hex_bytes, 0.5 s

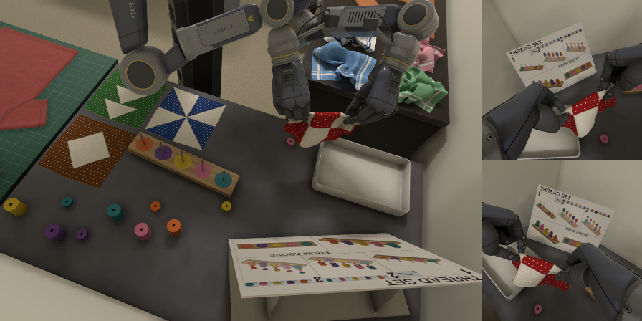R 197 536 431, 38 92 -2, 2 -3 -100, 0, tips 13 43 125, 16 55 127, 6 45 62, -10 44 56, -22 42 51. L 305 534 430, -36 93 -1, 3 2 100, 0, tips 16 -40 123, 17 -53 124, 7 -45 63, -10 -43 56, -22 -42 51. Base. Camera 740, 8 87 49, 100 -9 0

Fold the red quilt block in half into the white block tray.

B607FC99C6F686F833FFF7FE8167F27FE7E47F680080080080080080080080080045A76A6E37E86EBBA8FFF800800800800800800800800800800800800800800800800800800
